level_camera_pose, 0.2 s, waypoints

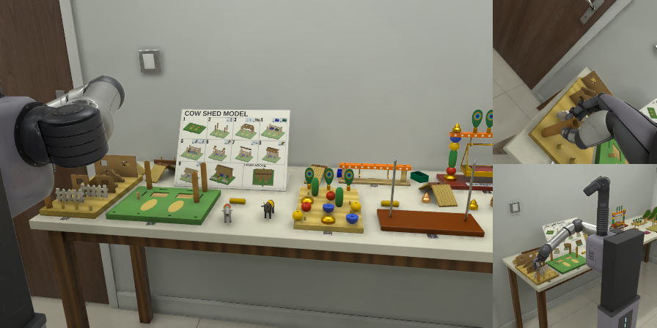R -619 410 1127, 0 100 0, 20 0 98, 10, tips 13 27 104, 20 49 105, 5 51 105, -8 34 51. Base. Camera 1296, -1 32 95, 100 3 0
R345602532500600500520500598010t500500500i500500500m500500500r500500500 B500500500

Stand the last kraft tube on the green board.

R345602532499600500519500598000t501509497i499496499m500493497r500500499
